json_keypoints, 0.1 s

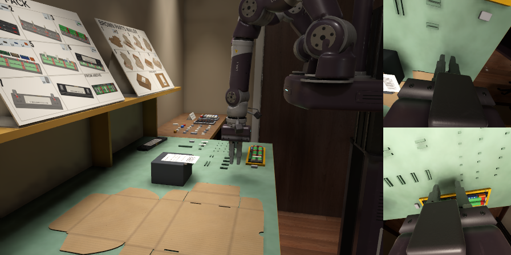R 325 -182 53, 1 0 -100, 0 -100 0, 39. L 306 53 57, 0 0 -100, -100 1 0, 13. Base. Camera 226 1053 384, 23 -95 -21, -97 -23 1
{"right": {"points": [323.7, -182.4, 172.9, 325.0, -152.8, 52.9, 324.9, -211.5, 52.8]}, "left": {"points": [306.1, 52.7, 177.1, 289.3, 53.2, 57.2, 322.2, 53.0, 57.1]}, "base": [0.0, 0.0, 0.000]}

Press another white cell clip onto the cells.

{"right": {"points": [372.5, -212.9, 173.3, 373.9, -183.4, 53.4, 373.7, -242.1, 53.3]}, "left": {"points": [306.1, 52.8, 176.9, 289.3, 53.4, 57.0, 322.2, 53.1, 56.9]}}
